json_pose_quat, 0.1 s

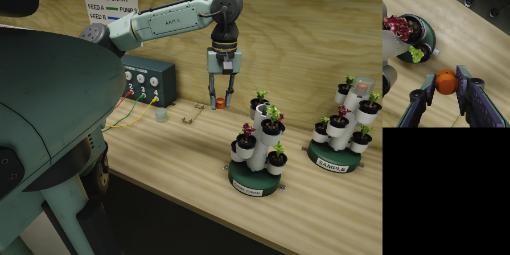R 570 -229 275, 0 0 -100, -35 94 0, 29. Base. Camera -35 -355 606, 77 28 -57, 33 -94 -1
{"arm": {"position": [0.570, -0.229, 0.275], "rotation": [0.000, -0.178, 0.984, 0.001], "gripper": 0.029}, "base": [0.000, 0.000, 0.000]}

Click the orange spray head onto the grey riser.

{"arm": {"position": [0.557, -0.279, 0.298], "rotation": [0.000, -0.177, 0.984, -0.001], "gripper": 0.000}}
